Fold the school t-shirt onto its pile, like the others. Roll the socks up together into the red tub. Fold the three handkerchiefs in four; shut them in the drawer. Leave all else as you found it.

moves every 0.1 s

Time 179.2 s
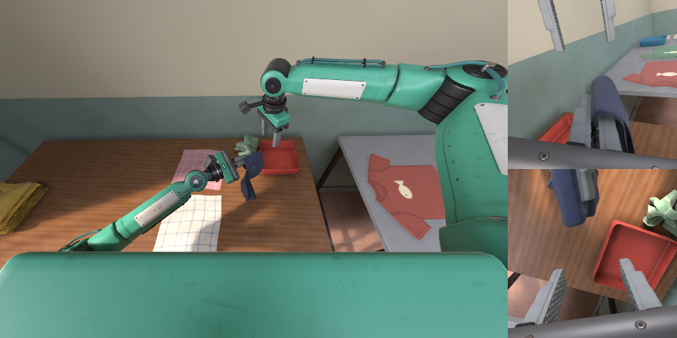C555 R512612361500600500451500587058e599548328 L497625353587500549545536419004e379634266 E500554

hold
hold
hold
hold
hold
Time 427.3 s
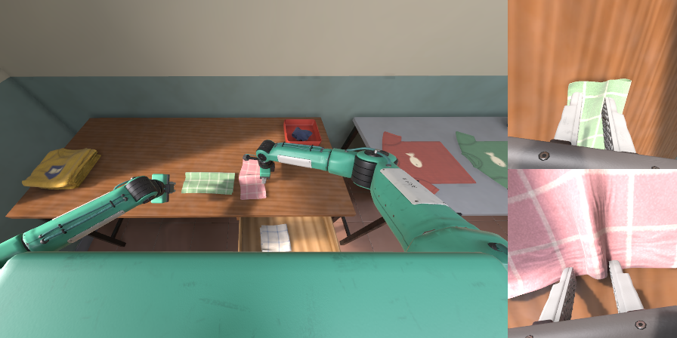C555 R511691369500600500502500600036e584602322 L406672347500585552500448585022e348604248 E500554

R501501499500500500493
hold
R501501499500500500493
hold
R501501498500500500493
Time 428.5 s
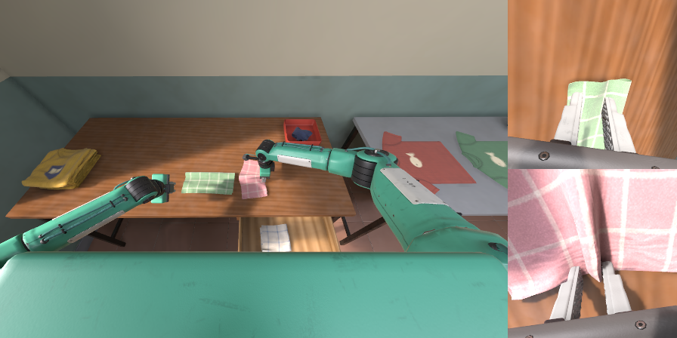C555 R511690369500600500502500600022e584602322 L406673347500585552500448585022e348604248 E500554

R494490499
R489492499500500500503
R485495499
R483497500
R482498500
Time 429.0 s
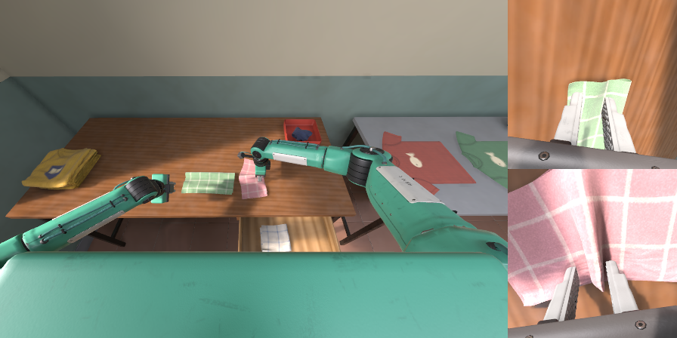C555 R505687369500600500502500600030e580601323 L406673347500585552500448585022e348604248 E500554

R482499499
R484501499
R486501499
R492502500
R496503499
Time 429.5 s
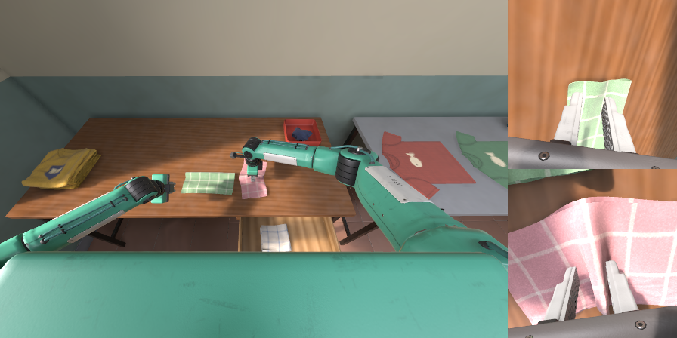C555 R497688369500600500502500600030e572603324 L406673346500585552500448585022e348604248 E500554

R500505499
R501504499
hold
hold
hold
R501500499500500501491
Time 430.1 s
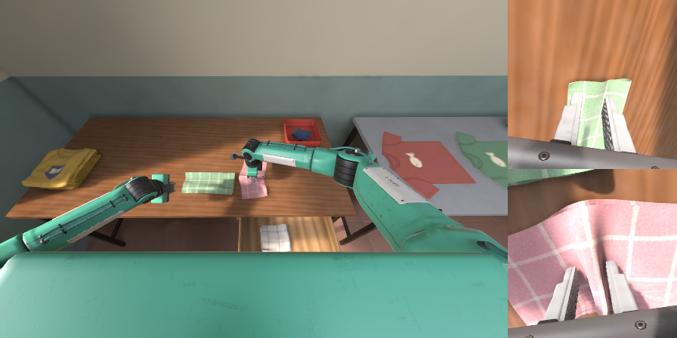C555 R497690369500600500502500600030e572603323 L406672347500585552500448585022e348604248 E500554

hold
R501499499500500500500
hold
R500499499500500500493
hold
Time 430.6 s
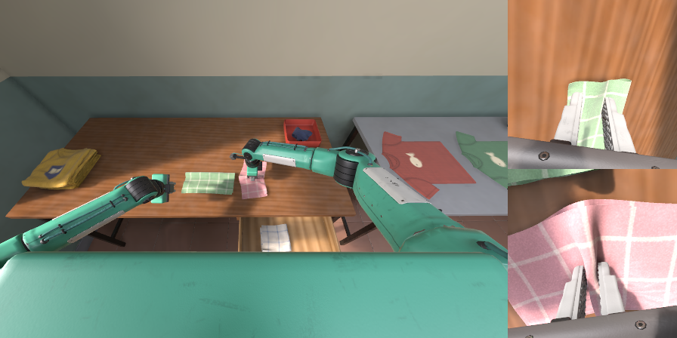C555 R497690369500600500502500600014e572604323 L406673347500585552500448585022e348604248 E500554

hold
hold
R501499499500500500495
hold
hold
hold
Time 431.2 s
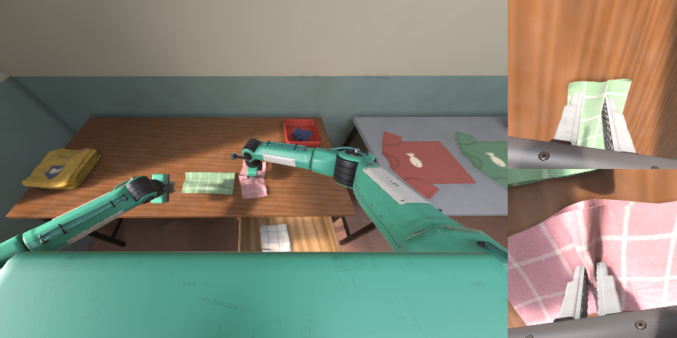C555 R496690369500600500502500600011e572604323 L406673347500585552500448585022e348604248 E500554

R501500499501500500495
R501500499501500500495
hold
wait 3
R501497499e498496503
R501494499
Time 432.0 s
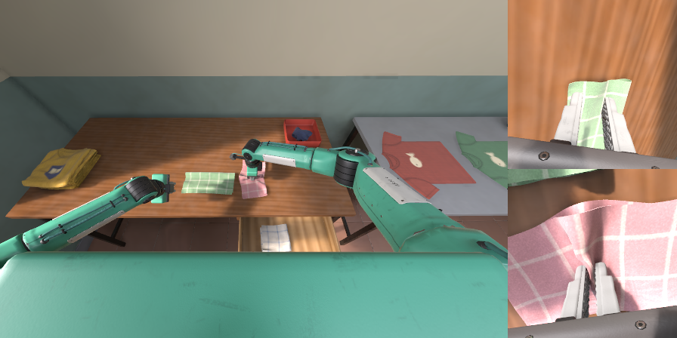C555 R496690369500600500502500600008e572603324 L406673347500585552500448585022e348604248 E500554

R501488500
R501483499
R501478499
R501476499
R501475500
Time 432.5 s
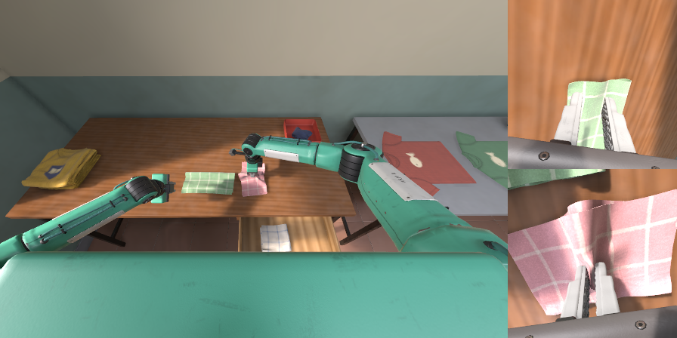C555 R497681369500600500502500600008e575599325 L406672347500585552500448585022e348604248 E500554

R501475499
R501475498
R501475499
R501475499
R501475499e502487505
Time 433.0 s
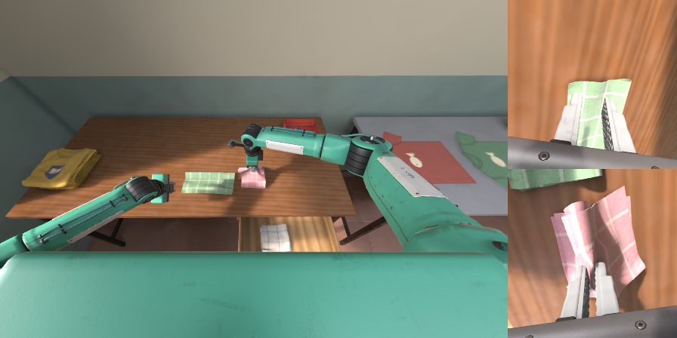C555 R497668369500600500502500600008e578593327 L406672347500585552500448585022e348604248 E500554

R501475499e502486505
R501476499
R501477499
R501480499
R501486499
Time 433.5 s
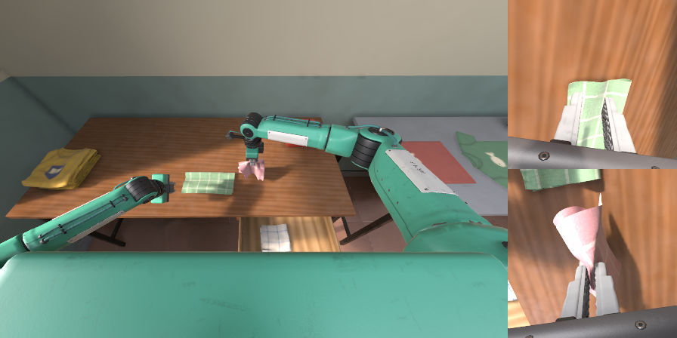C555 R496657369500600500502500600008e580587329 L406672346500585552500448585022e348604248 E500554

R501491499
hold
hold
hold
hold
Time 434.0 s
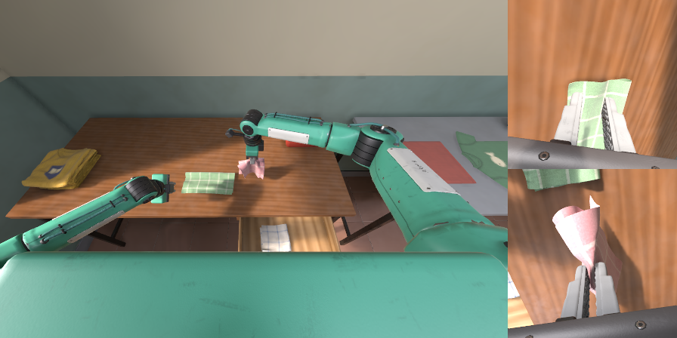C555 R497655369500600500503500600008e580587329 L406672346500585552500448585022e348604248 E500554

hold
hold
hold
hold
hold
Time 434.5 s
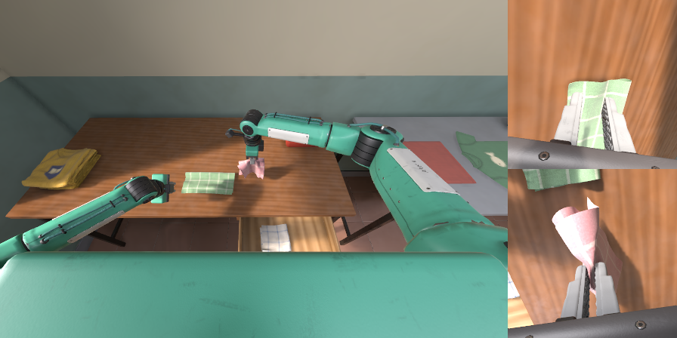C555 R496655369500600500503500600008e580587329 L406672346500585552500448585022e348604248 E500554

hold
hold
hold
R504498496500498500500
R507498492500496500500
R513499485500494500500
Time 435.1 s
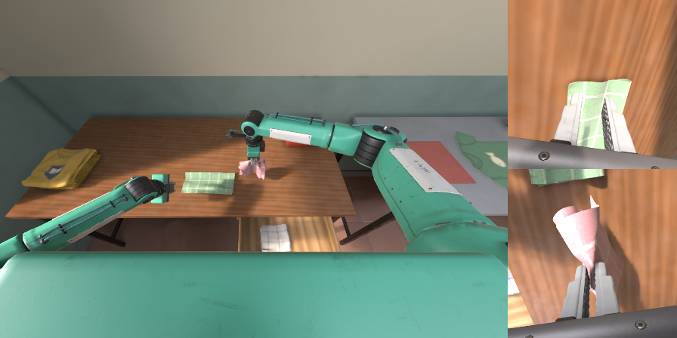C555 R498654367500600500499500600008e582586329 L406673346500585552500448585022e348604248 E500554

R519499478500491500500
R524499472500488500500
R526499469500486500500
R527499468500486500500e531496490
R527499468500486500500e532494489
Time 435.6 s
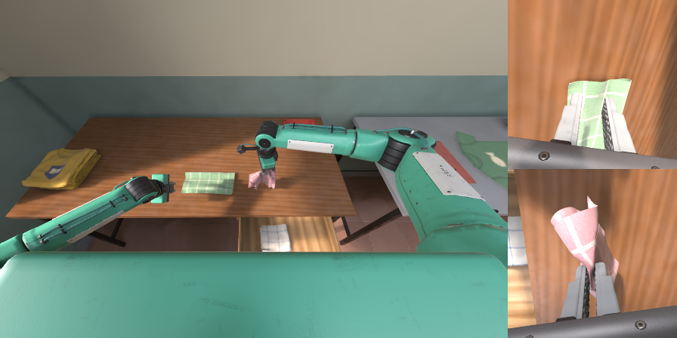C555 R510654353500600501476499597008e596586324 L406672347500585552500448585022e348604248 E500554

R527499468500486500500e530495488
R528500468499486500500e529496487
R528499469499486500500
R528499469500486500500
R527499469500486500500
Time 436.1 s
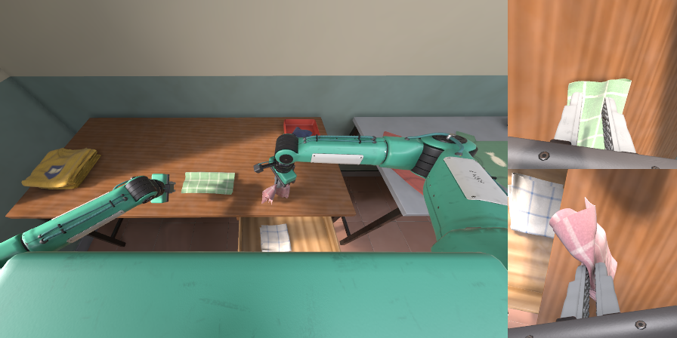C555 R524654337500600500453499588008e612583317 L406672347500585552500448585022e348604248 E500554

R527500469500486500500
R527501470500485500500
R528502470500485499500
R529503471500485499500
R529506471500485500500
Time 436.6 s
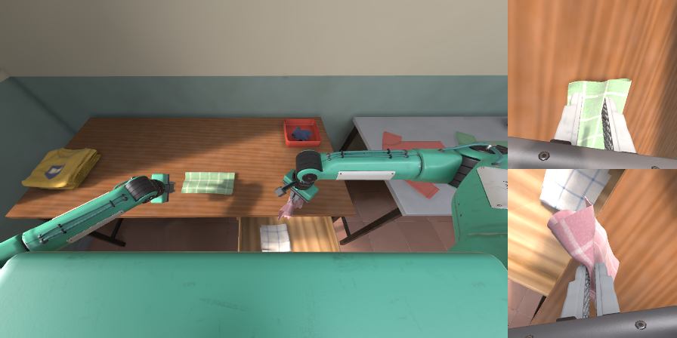C555 R538655322500600501431500572008e626581307 L406672347500585552500448585022e348604248 E500554

R529509472500485500500
R529511471499485500500
R529512472499484500500
R528513472500484500500e522494474
R528514472500485500500
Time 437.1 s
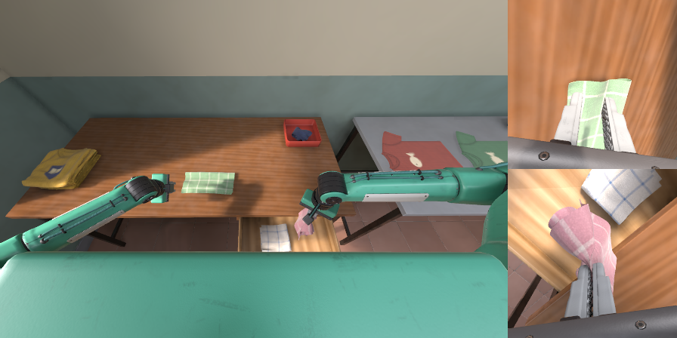C555 R553662307500600500413500550003e639579293 L406672347500585552500448585022e348604248 E500554

R527514471500485500500
R525515471500485500500
R524515470500485499500
R523514470500486499500
R522514469500488500500
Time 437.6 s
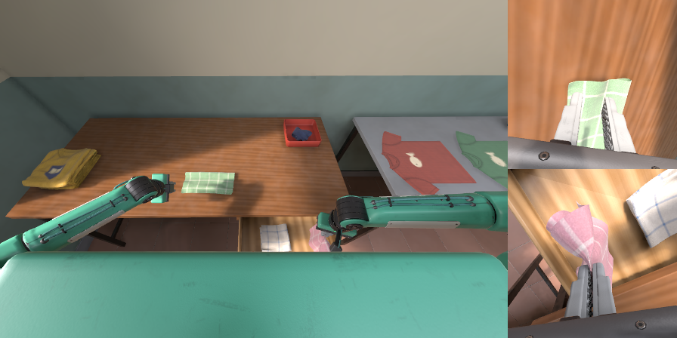C555 R565669292500600500403500525003e648577278 L406672347500585552500448585022e348604248 E500554

R521515469500490500500
R520516468500491500500
R520516468500490500500
R519516468500490500500
R516515470500491500500
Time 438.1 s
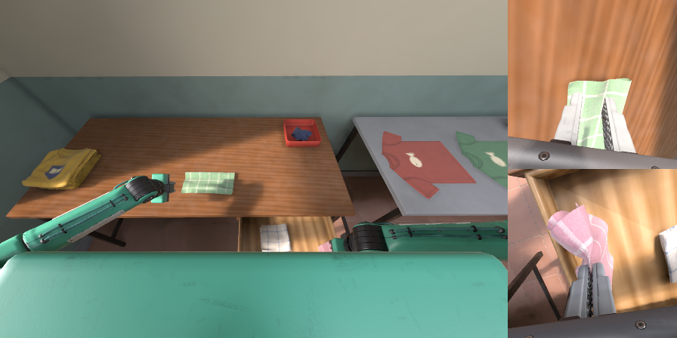C555 R575678276500600500400500508003e654576264 L406672347500585552500448585022e348604249 E500554

R513514474500492500500
R509510482500494500500
R506506489
R503502494500499500500
hold
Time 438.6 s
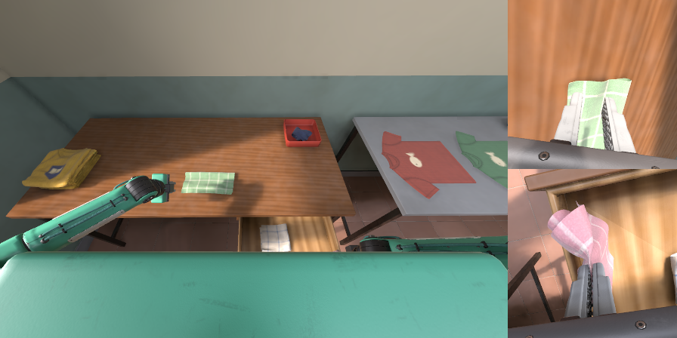C555 R579682269500600500400500501003e655575259 L406672347500585552500448585022e348604249 E500554

hold
hold
hold
hold
R499500500
hold
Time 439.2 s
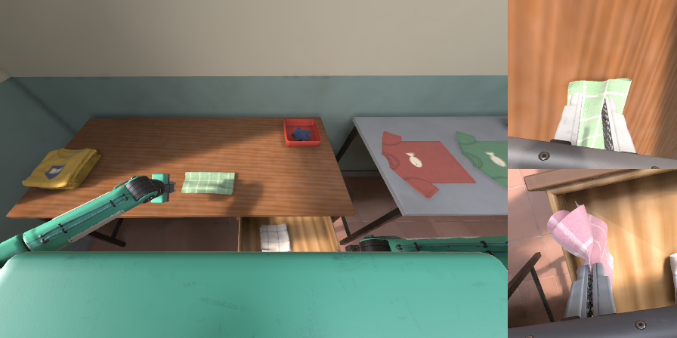C555 R579682269500600500400500501003e655575259 L406672347500585552500448585022e348604249 E500554

hold
hold
hold
hold
hold
hold
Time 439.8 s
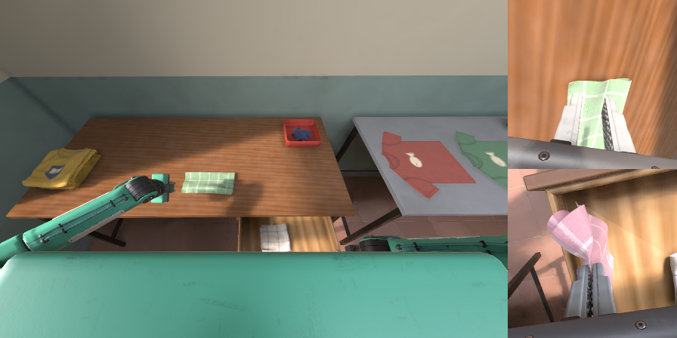C555 R579682269500600500400500501003e655575259 L406672347500585552500448585022e348604249 E500554

R500502499e498500506
R499505499501500499500
R498510499501500498500
R497514499500500497500
R495516499500500497500
